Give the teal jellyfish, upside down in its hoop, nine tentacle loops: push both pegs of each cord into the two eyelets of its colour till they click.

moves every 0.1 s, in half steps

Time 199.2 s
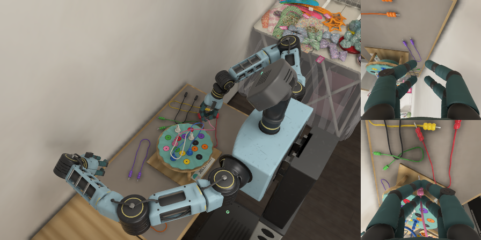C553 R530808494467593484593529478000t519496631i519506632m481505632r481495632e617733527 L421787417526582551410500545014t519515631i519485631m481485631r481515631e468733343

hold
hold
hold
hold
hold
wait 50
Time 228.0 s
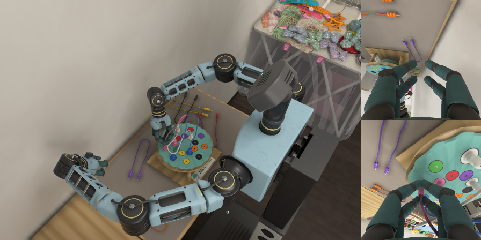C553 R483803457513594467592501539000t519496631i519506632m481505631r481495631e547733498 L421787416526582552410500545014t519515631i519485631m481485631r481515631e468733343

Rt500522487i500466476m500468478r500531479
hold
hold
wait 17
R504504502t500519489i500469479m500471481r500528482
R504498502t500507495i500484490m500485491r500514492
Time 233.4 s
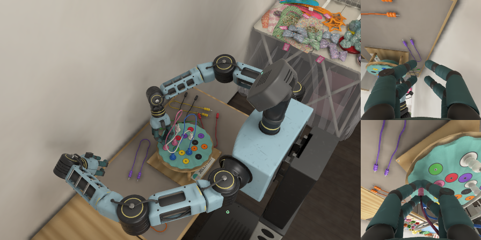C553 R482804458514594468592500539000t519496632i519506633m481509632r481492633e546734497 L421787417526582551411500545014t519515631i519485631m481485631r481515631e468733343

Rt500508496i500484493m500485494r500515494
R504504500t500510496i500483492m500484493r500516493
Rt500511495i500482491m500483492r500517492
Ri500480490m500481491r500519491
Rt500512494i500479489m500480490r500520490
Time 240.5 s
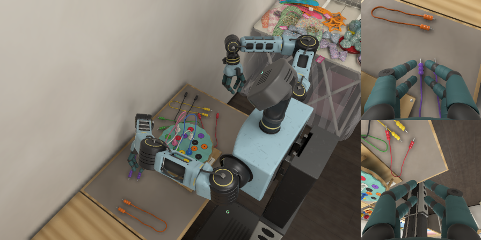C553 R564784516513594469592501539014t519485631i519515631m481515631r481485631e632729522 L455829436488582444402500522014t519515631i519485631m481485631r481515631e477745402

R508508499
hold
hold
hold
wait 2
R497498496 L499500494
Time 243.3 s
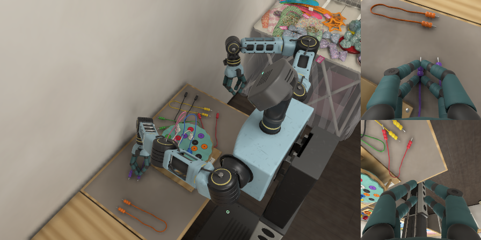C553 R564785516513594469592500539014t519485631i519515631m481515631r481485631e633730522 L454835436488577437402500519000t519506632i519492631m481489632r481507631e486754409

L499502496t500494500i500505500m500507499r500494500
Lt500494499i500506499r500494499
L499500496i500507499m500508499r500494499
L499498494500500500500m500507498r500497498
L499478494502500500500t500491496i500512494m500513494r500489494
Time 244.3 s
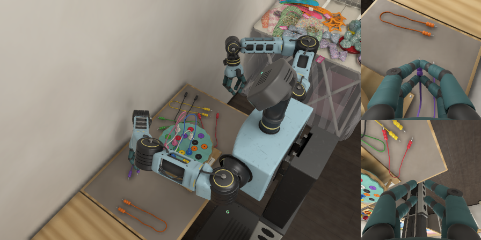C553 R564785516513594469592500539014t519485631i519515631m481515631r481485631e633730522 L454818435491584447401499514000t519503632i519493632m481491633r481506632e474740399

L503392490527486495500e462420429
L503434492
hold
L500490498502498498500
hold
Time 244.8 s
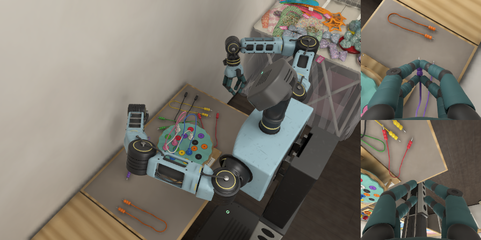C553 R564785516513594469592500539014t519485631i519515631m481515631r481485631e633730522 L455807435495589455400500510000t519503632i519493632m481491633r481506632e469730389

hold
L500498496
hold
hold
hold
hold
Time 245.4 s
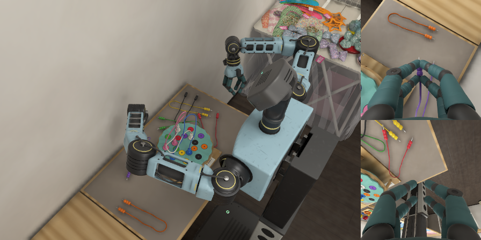C553 R564785516513594469592500539014t519485631i519515631m481515631r481485631e633730522 L454807435496589455400500509000t519503632i519493632m481491633r481506632e469730389

hold
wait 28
L500496498
L500478496502500500500
L500452496506498499500
L503416494514494500500
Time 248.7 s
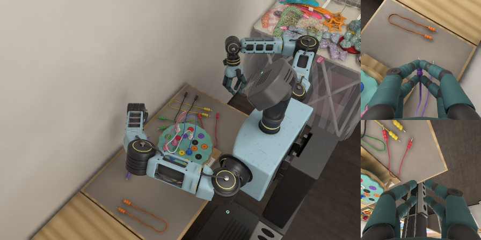C553 R564785516513594469592500539014t519485631i519515631m481515631r481485631e633730522 L454805435496589455400500509000t519503632i519493632m481491633r481506632e469728388

L507388495524488499500
L518368498531484498500
L533364506534482498500
L558374517536482498500
L581390530538482499500
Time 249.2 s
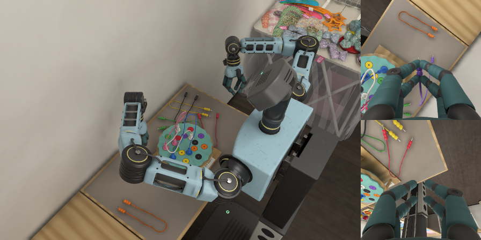C553 R564785516513594469592500539014t519485631i519515631m481515631r481485631e633730522 L459782436499596473400499500000t519503632i519493632m481491633r481506632e467717375

L604414541538482501500
L619434549538482501500
L628452554538482503500
L632464557538482503500e509472507
L636470557538482503500
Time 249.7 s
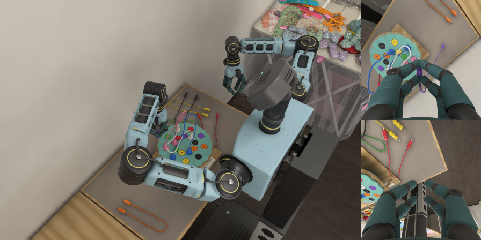C553 R564785516513594469592500539014t519485631i519515631m481515631r481485631e633730522 L478769445499600496401499489000t519503632i519493633m481491633r481506632e468711371

L636472559538482503500
L638474559538482503500
L638478559538482505500
L636494559538482505500
L634514559537482507500
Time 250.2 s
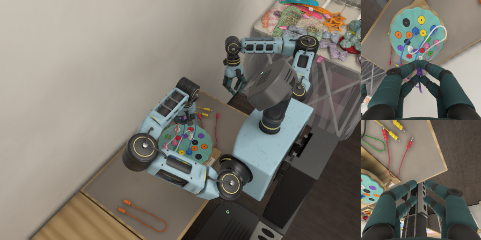C553 R564785516513594469592500539014t519485631i519515631m481515631r481485631e633730522 L506764459493597522403499476000t519503632i519493632m481491633r481505632e472705380

L619552551537484507500
L598582540535486508500e530512586
L568590524530490506500e493602572
L541582513524490505500e472660551
L520572504520492502500e472684531
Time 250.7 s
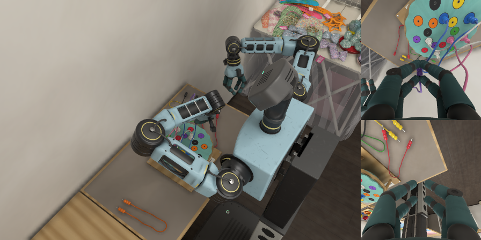C553 R565785516513594469592500539014t519485631i519515631m481515631r481485631e632729522 L523777467485590540406499467000t519503632i519493632m481491633r481505632e475713394

Re498504502 L508566501516492504500e484672516
L506568499514492504500e499656506
L508578499512494503500e506640497
L506586497e512630485
L504580497e516608484
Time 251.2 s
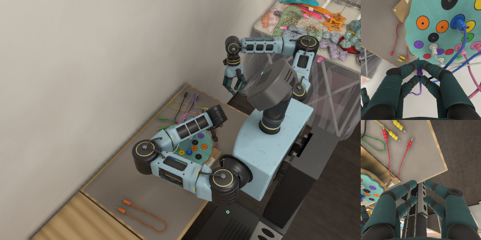C553 R564785516513594469592500539014t519485631i519515631m481515631r481485631e633730522 L524789468482587546407500463000t519503632i519493632m481491633r481505632e473743396

L500564496e514584482
L500540496e510552487
Lt500479488i500531480m500531480r500470480
Lt500478486i500533477m500534477r500467477
Lt500477486i500534477
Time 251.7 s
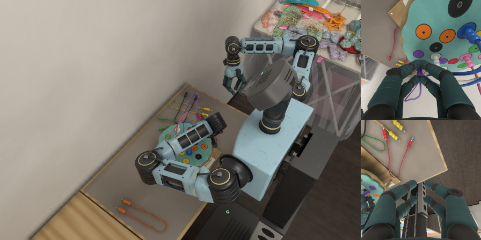C553 R564785516513594469592500539014t519485631i519515631m481515631r481485631e633730522 L524799468481586548407501462000t519503632i519493633m481491633r481505632e475754393

hold
hold
hold
hold
hold
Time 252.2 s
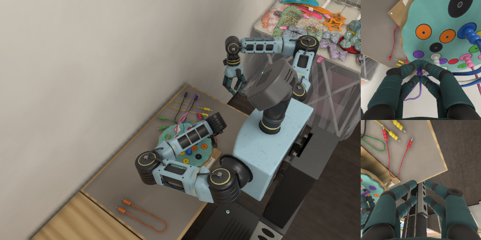C553 R564785516513594469592500539014t519485631i519515631m481515631r481485631e633730522 L524799468481586548407500462000t519503632i519493633m481491633r481505632e475754393

hold
hold
hold
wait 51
L500506496
L501512494
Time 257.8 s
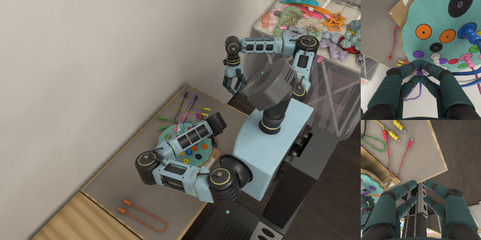C553 R564785516513594469592500539014t519485631i519515631m481515631r481485631e633730522 L524799468481586548407500463000t519503632i519493633m481491633r481505632e475754393

L500516496
L500514498
L500512498
L502510496
L505506491494498497500
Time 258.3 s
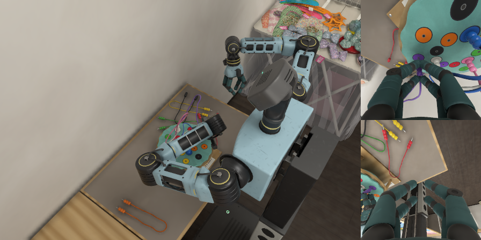C553 R564785516513594469592500539014t519485631i519515631m481515631r481485631e633730522 L524802468481586548407500462000t519503632i519493633m481491633r481505632e475755393

L508502485488500497500
L510500481483500494500
L510502481479500491500
L510508485477500491500
L505516489477500491500
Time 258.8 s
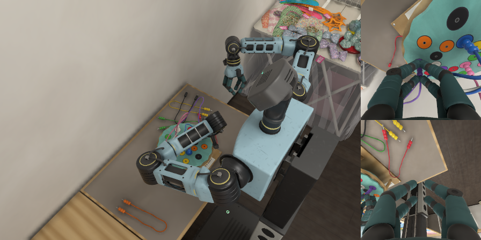C553 R564785516513594469592500539014t519485631i519515631m481515631r481485631e632730522 L526803465484591539407500462000t519503632i519493633m481491632r481505632e476755394

L505524493
L503532492t500481489i500529482m500528483r500473483
L503534492t500485492i500523487m500522488r500479488
Lt500489495i500517491m500516492r500485493
L499516494t500492497i500512494m500512495r500490496
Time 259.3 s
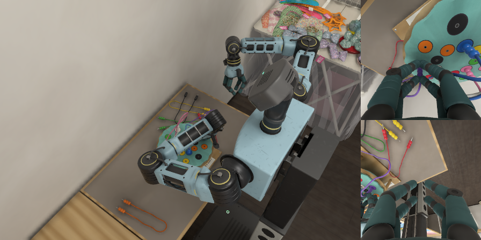C553 R565785516513594469592500539014t519485631i519515631m481515631r481485631e632729522 L527804464486593534408500462000t519503632i519493633m481491632r481504631e477756395

L498504498
L498502498
L498502498494500497500
hold
hold
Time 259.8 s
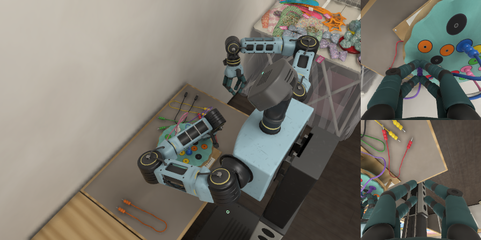C553 R564785516513594469592500539014t519485631i519515631m481515631r481485631e632730522 L526804464486593533407500462000t519503632i519492633m481491632r481504631e477756395

hold
hold
hold
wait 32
L500502496t500492496i500513494m500512495
L500498496t500497498i500508496m500507497r500496498
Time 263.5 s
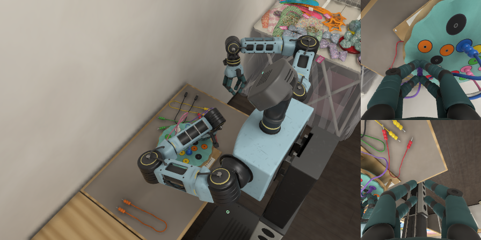C553 R564785516513594469592500539014t519485631i519515631m481515631r481485631e632730522 L526804464487594532407500462000t519503632i519492633m481490632r481504631e477756395

L500496496t500506498i500499497m500500498r500505499
L501494494t500511499i500493498m500495499r500511500
L503488488496500500500t500511499i500493499m500495499r500511500
L507478479494500497500t500510500m500495499r500510500
L512458465489500495500t500507500m500497500r500504500
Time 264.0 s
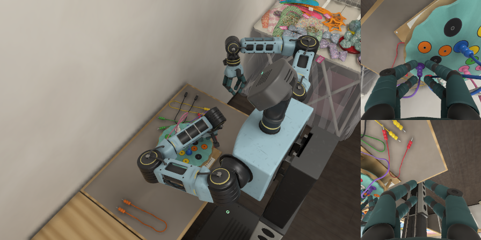C553 R564785516513594469592500539014t519485631i519515631m481515631r481485631e632730522 L527802463488595530407500462014t519516631i519486631m481485631r481515631e477756396

L518440456485500494500m500499500e491474505
L521424446483500494500t500501500i500502500m500501500r500498500
L525414441481500492500t500492498i500511496m500510496r500489496
L526412439479500491500t500484495i500521490m500521491r500479491
L523420444481500492500t500498500i500504499m500503499r500496499e500464516
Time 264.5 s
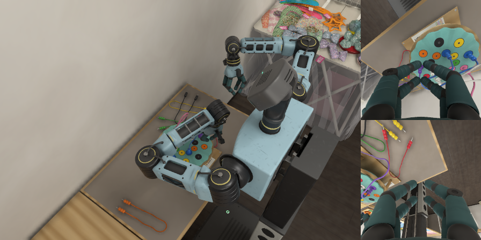C553 R564785516513594469592500539014t519485631i519515631m481515631r481485631e632730522 L531787452492598519408500462000t519509628i519497627m481494628r481506628e476751397

L515442460485500494500i500491503m500493503r500508503e495466509
L509466475
hold
Lt500501501
hold
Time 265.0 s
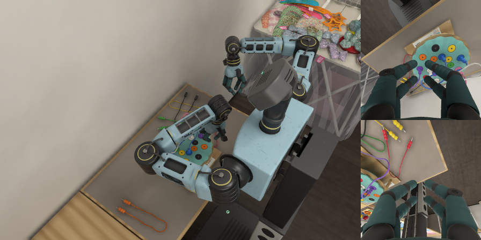C553 R564785516513594469592500539014t519485631i519515631m481515631r481485631e632729522 L533782449494599514408500462013t519515631i519486631m481486631r481514631e475746398

Lm500499500
R496500498 L499500494500502500500
R479504493502500502500 L482500480500508500500e479478471
R455512488506502503500 L464502463500516500500e468472446
R426520483513506506500 L440502444500528500500
R400526476519508506500 L424502428498538500500
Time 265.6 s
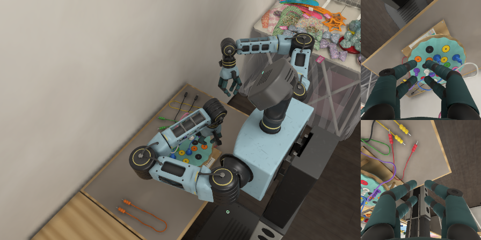C553 R557788515512595472593500538014t519485631i519515631m481515631r481485631e628728524 L527782443496599514404500471014t519515631i519485631m481485631r481515631e471743391

R382530473523510509500 L415502421498546500500
R375532470525510511500e385472520 L413502419498550500500
R373532470525510511500e379472513 L411502419498552502500
R373532470525510511500 L413502419496552501500
R373534470525510511500 L411502419496550501500
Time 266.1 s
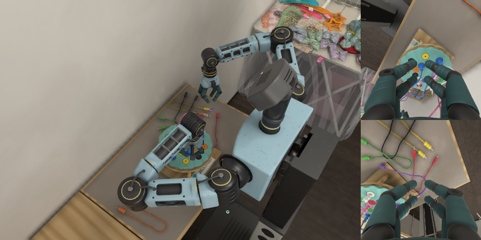C553 R535793511506599485595499532014t519485631i519515631m481515631r481485631e606723528 L512782430500599514400500500014t519515631i519485631m481485631r481515631e466742363

R371534470527510511500 L411502419496550501500
R369534468527510511500 L411502421496552501500
R371534468527510511500 L413502421498552502500
R377532471525510511500 L413502423498552502500
R386530474523510509500 L415502423498552502500
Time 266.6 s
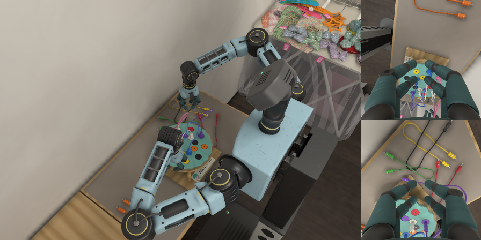C553 R510800506501600502597499526014t519485631i519515631m481515631r481485631e581722524 L494783415504599512406500534014t519515631i519485631m481485631r481515631e472739336

R406526476519508508500 L415502425498552502500
R426520481513506506500 L415500425498552504500
R453512488 L415502425498552504500
L414500427498552504500
L416500427498552502500
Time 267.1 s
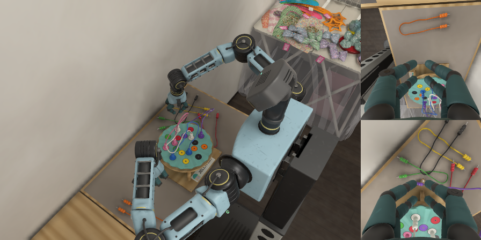C553 R496804503498599511598499522014t519485631i519515631m481515631r481485631e567724517 L477783401507599509423499563014t519515631i519485631m481485631r481515631e482734320

R500500500502500502500 L416500429498552504500
L418502429498552504500
L420502432498550504500
L429502437498542504500
L442500447498532502500
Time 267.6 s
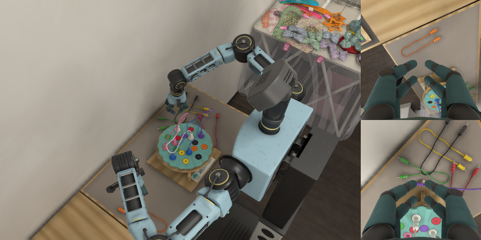C553 R496804503497599512598500522014t519485631i519515631m481515631r481485631e567724517 L459784386508600505450499586014t519515631i519485631m481485631r481515631e487732314

L464500465
L482498482
hold
hold
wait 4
R506500503 L506498503
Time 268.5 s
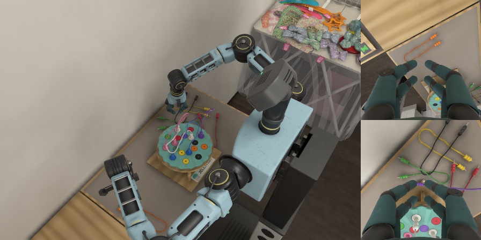C553 R496804503497599512598500522014t519485631i519515631m481515631r481485631e567724517 L456784383508600504455500589014t519515631i519485631m481485631r481515631e488731313

L505498505
hold
hold
hold
hold
R504508500498490504500
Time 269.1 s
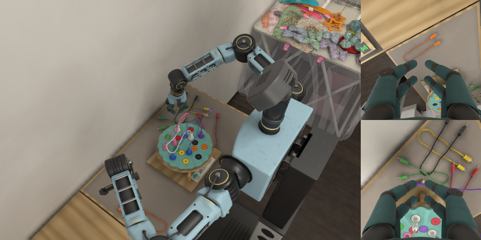C553 R496804504497599512598500522014t519485631i519515631m481515631r481485631e567724518 L456784383508600504455500589014t519515631i519485631m481485631r481515631e488731313

R508516501493478507500e515506510
R508522501491468511500
R510524503489466511500
R510524501487464510500
R508524501487464510500
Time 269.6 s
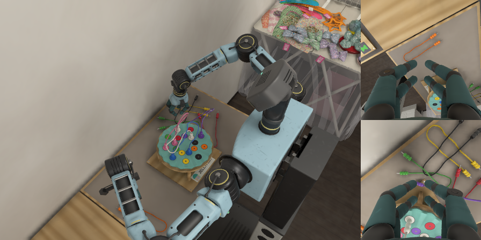C553 R497808504491599506593506537014t519485631i519515631m481515631r481485631e571726520 L456784383508600504455500589014t519515631i519485631m481485631r481515631e488731313

R506524501485464510500
R506524501485464510500
R506524501485464510500
R506524501485464508500
R506526501485464508500
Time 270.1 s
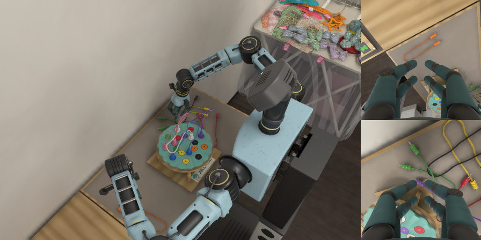C553 R497813503485598492579517559014t519485631i519515631m481515631r481485631e576731523 L456784383508600504455500589014t519515631i519485631m481485631r481515631e488731313

R506526501485464508500
R504526499483464508500
R504524499483466506500
R502526498483466504500
R502526498483466504500
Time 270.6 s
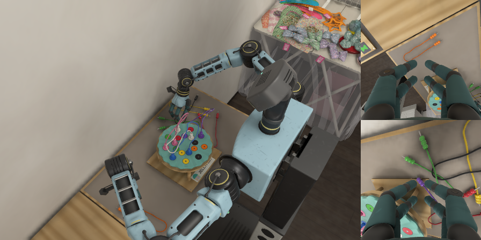C553 R498818503484596479564526572014t519485631i519515631m481515631r481485631e577737523 L456784383508600504455500589014t519515631i519485631m481485631r481515631e488731313

R500526498483466504500
R502526498484466502500
R502532496486472502500
R502536498490478501500
R502528498494488501500
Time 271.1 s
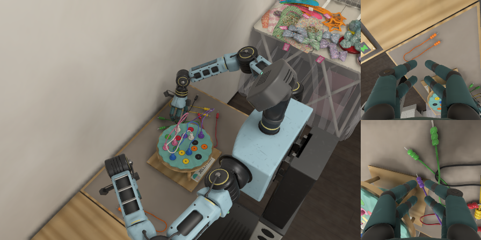C553 R498824502490593465546536581014t519485631i519515631m481515631r481485631e575744521 L456784383508600504455500589014t519515631i519485631m481485631r481515631e488731313

hold
hold
hold
hold
R500516498500498498500
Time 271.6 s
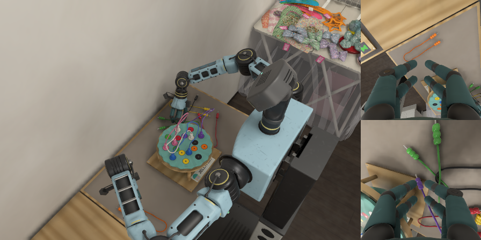C553 R498826502490593463544537582014t519485631i519515631m481515631r481485631e574746520 L456784383508600504455500589014t519515631i519485631m481485631r481515631e488731313

R499530496
R499538494498498498500
R501534494498498498500
R501524494
R502514496
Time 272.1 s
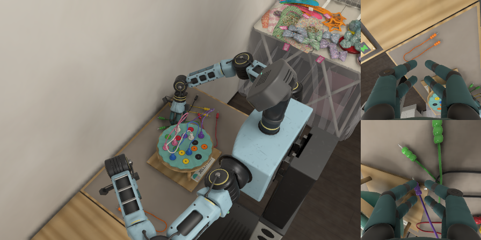C553 R497832501492592462543537582014t519485631i519515631m481515631r481485631e571749518 L456784383508600504455500589014t519515631i519485631m481485631r481515631e488731313

hold
hold
R502500500
Rt500506500i500495500m500495500r500505500
hold
Ri500495500r500505500
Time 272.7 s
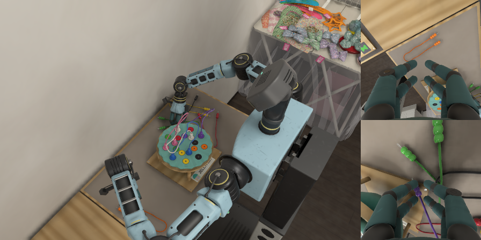C553 R497833501492592463543537582007t519489631i519512631m481512631r481488631e571750517 L456784383508600504455500589014t519515631i519485631m481485631r481515631e488731313

Rt500506500i500495500m500495500r500505500
Rt500506500i500495500m500495500r500505500
Rt500506500i500495500m500495500r500500499
Rt500506500i500495500m500494500r500499500
Ri500494499m500494499
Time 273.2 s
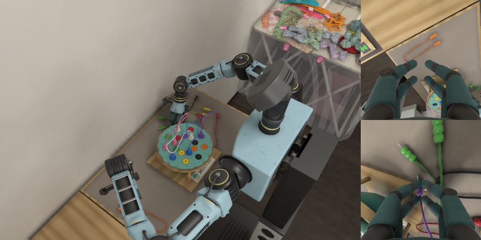C553 R497833501492592463543537582000t519495632i519508632m481508632r481489632e571750518 L456784383508600504455500589014t519515631i519485631m481485631r481515631e488731313

Rt500505499i500493499m500493499
Rt500505497i500494497m500495498r500505498
R502488498t500512494i500483492m500485493r500516494
R502466498500498498500t500519489i500473484m500475485r500527486
R500438498501492492500t500524485i500466477m500468477r500534479
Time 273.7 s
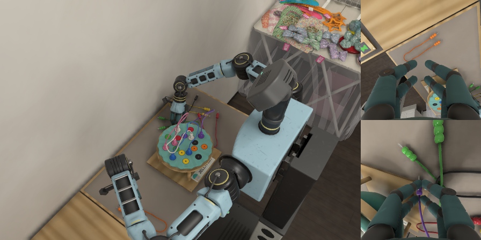C553 R497831501493592463543537582000t519497632i519507632m481506632r481488632e571749518 L456784383508600504455500589014t519515631i519485631m481485631r481515631e488731313

R500410498502484484500
R498388498503478478500e459442487
R497378496503474474500t500522486
R499392496505476476500
R500428496
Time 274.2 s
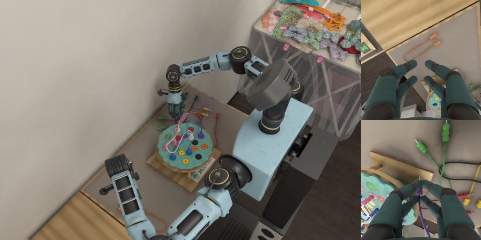C553 R497814500507593464537531587000t519498631i519507632m481505632r481488632e565739516 L456784383508600504455500589014t519515631i519485631m481485631r481515631e488731313

hold
R504484499500496496500
hold
hold
R502500500
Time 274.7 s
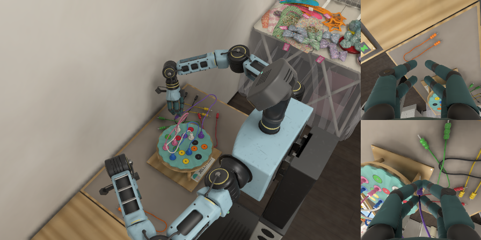C553 R497808500514593466534528590000t519498631i519507632m481505632r481488632e563737515 L456784383508600504455500589014t519515631i519485631m481485631r481515631e488731313

R502500500
hold
hold
hold
hold
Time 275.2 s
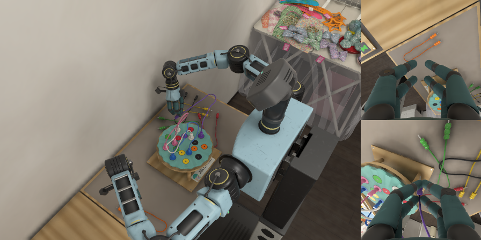C553 R497808500514593466534528590000t519498631i519507632m481505632r481488632e563737515 L456784383508600504455500589014t519515631i519485631m481485631r481515631e488731313

hold
hold
hold
hold
hold
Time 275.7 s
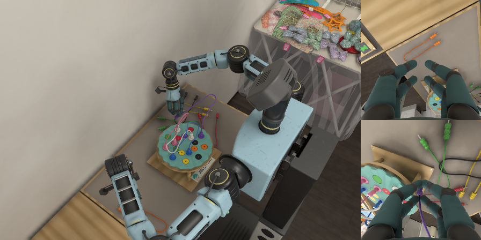C553 R497808500514593466534528590000t519498631i519507632m481505632r481488632e563737515 L456784383508600504455500589014t519515631i519485631m481485631r481515631e488731313

hold
hold
hold
hold
hold
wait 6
